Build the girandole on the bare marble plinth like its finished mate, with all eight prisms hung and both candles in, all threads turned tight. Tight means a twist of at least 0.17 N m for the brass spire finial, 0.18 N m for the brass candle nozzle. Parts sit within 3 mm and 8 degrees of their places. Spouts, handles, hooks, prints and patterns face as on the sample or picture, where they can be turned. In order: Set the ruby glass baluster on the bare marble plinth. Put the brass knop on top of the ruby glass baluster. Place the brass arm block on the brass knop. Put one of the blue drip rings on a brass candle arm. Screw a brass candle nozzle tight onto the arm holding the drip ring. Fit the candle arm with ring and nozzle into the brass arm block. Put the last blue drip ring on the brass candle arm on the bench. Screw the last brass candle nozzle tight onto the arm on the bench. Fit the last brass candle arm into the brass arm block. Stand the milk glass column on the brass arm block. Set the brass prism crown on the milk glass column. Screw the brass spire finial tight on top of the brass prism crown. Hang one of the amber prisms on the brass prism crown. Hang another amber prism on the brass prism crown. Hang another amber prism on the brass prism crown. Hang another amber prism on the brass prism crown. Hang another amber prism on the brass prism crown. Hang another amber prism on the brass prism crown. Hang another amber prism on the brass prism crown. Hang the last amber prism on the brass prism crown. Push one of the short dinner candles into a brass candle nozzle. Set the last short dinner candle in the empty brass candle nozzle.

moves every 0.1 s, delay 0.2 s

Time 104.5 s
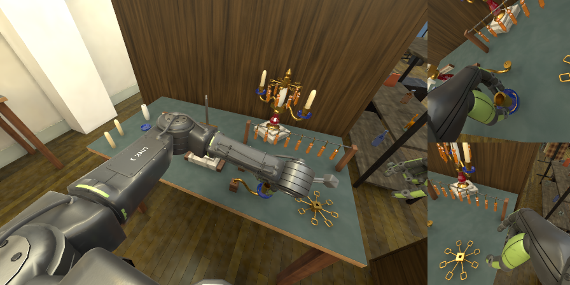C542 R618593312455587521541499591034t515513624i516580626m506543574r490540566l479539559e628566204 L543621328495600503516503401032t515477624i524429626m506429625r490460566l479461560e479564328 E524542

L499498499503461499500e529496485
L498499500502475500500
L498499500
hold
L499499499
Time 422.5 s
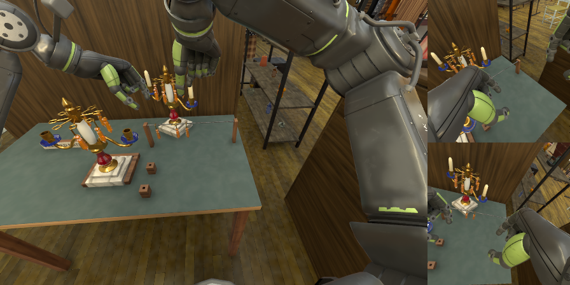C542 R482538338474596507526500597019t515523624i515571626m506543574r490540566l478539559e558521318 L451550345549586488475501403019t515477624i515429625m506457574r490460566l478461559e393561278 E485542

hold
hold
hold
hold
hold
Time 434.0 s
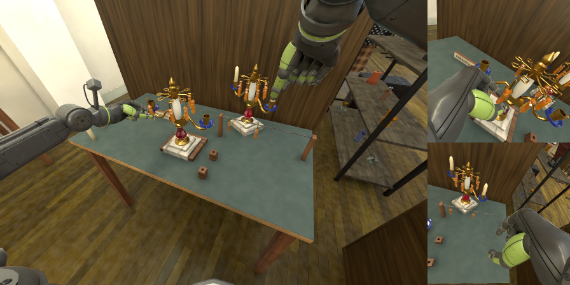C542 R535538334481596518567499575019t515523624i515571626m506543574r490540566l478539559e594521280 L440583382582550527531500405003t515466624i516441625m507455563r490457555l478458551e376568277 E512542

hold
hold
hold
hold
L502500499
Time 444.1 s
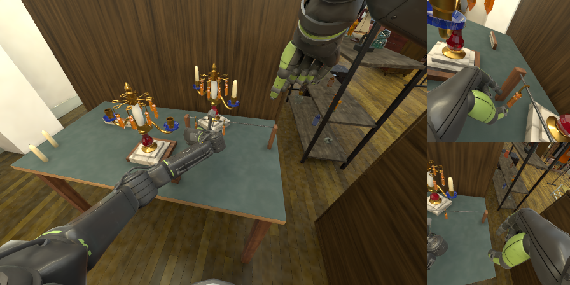C542 R534538333481596518567499575019t515523624i515571626m506543574r490540566l478539559e593521280 L476621405504550586600500495013t515472624i516433626m506456575r490460566l479461560e446599310 E512542

L501509515
L501508516
L501505515
L501504512
L500501506
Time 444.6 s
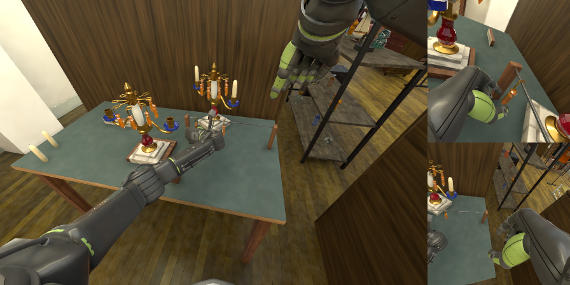C542 R534538333481596518567499575019t515523624i515571626m506543574r490540566l478539559e593521280 L476626413504550586600500495013t515472624i516433626m506456575r490460566l479461560e454596311 E512542

hold
hold
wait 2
L499499499
L498499498
L498499498
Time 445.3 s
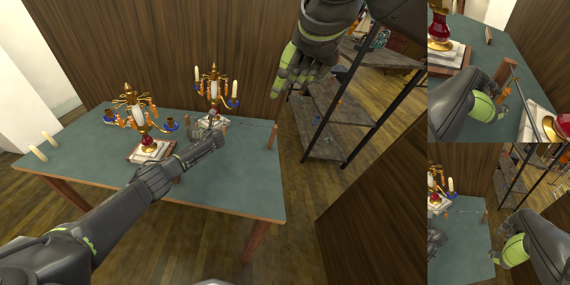C542 R534538333481596518567499575019t515523624i515571626m506543574r490540566l478539559e593521280 L476627415504550586600500495013t515472624i516433626m506456575r490460566l479461560e456595312 E512542

hold
hold
Lt500496500i500506499
hold
Li500506500
Lt499497500i500504500
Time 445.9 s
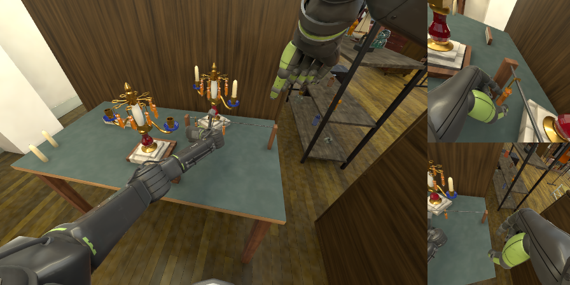C542 R534538333481596518567499575019t515523624i515571626m506543574r490540566l478539559e593521280 L476627415504550586600500495008t516470624i516438625m506456575r490460566l479461560e455595312 E512542

Lt499497500i500504500
Lt500501500i500501500
Lt501496499i501506498m500500499l500500499
Lt501491497i502510496m500500497r500500497l500500498
Lt501487496i502512495l500500497
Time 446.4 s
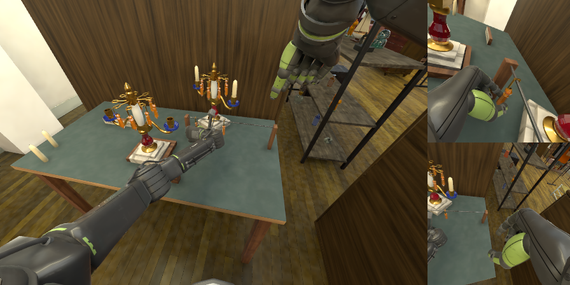C542 R534538333481596518567499575019t515523624i515571626m506543574r490540566l478539559e593521280 L476627415504550586600500495006t515469624i516441626m506456575r490460566l479461559e455595312 E512542

Li502510496m500500497r500500497
Li502511497m500500497r500500497l501499497
Lm500500497r500500497
Lm500500497r500500497l501499498
L499498499m500500497r500500497l500500498
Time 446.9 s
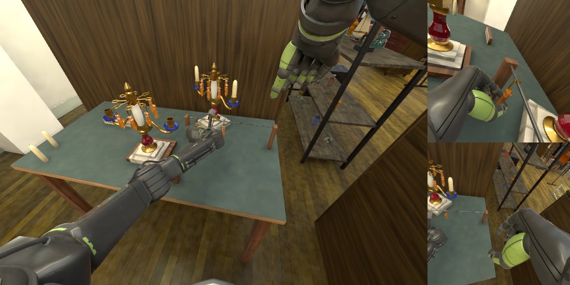C542 R534538333481596518567499575019t515523624i515571626m506543574r490540566l478539559e593521280 L476627415504550586600500495004t515467624i517442625m506456570r490460561l479460555e455595312 E512542

L499494499
L499490498m500500497r500499498l500500498
L499490495
L498492492t502488497m500500497r499499498l500499499
L498495489
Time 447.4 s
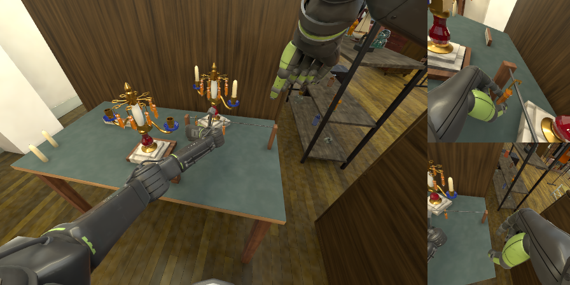C542 R534538333481596518567499575019t515523624i515571626m506543574r490540566l478539559e593521280 L475624414504550586600500495004t515467624i517442625m506456566r491459558l479460552e453595312 E512542

L497497486
L496497480m500499498r500498499l500499499
L496495472500501500500e475511493
L498493462500504500500
L501492453500508500500e466521481
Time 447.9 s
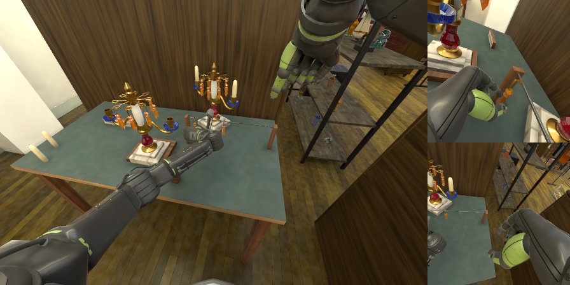C542 R534538333481596518567500575019t515523624i515571626m506543574r490540566l478539559e593521280 L474622405505550586600500495004t515467624i517442626m506455563r490458556l478459551e444600309 E512542

L503490447500511500500e468524475
L502487444500512500500e470525470
L492486446500515500500e459518469
L479485450500518500500t503489497e442503470
L465485459501519500500e425483471
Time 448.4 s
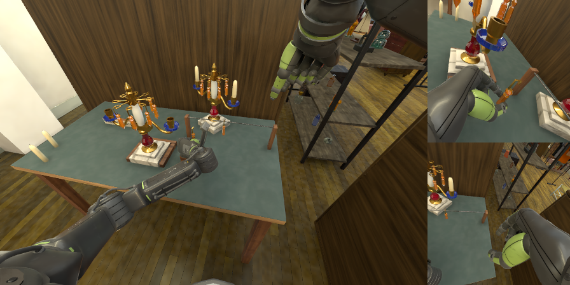C542 R534538333480596518567500575019t515523624i515571626m506543574r490540566l478539559e593521280 L474617377522551583597500474004t515467624i517442626m507455562r490457556l478458551e424612295 E512542

L455486468501520500500e418465467
L451487477500519500500e419452461
L452488483500518500500e428438460
L452488488500517500500e438423460
L452489490500515500500e453412463
